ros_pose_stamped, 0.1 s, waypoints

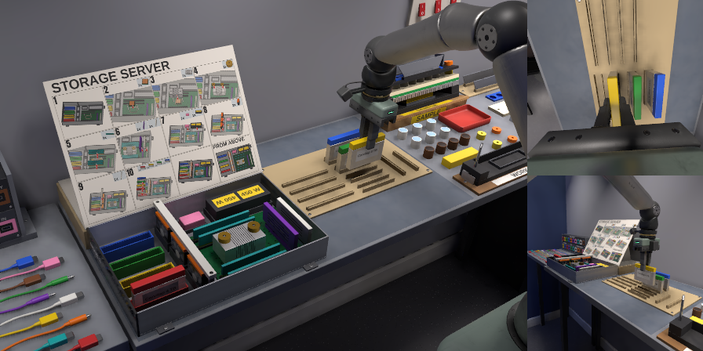R 628 -75 105, 0 0 -100, 100 0 0, 15. Camera -227 790 825, 68 -46 -57, -53 -85 4
pose: {position: {x: 0.6280, y: -0.0751, z: 0.1046}, orientation: {x: -0.708, y: -0.706, z: -0.001, w: 0.001}}
gripper: {position: 0.0146}

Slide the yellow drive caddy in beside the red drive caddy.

pose: {position: {x: 0.6221, y: -0.0549, z: 0.1182}, orientation: {x: -0.713, y: -0.701, z: -0.001, w: 0.003}}
gripper: {position: 0.0003}
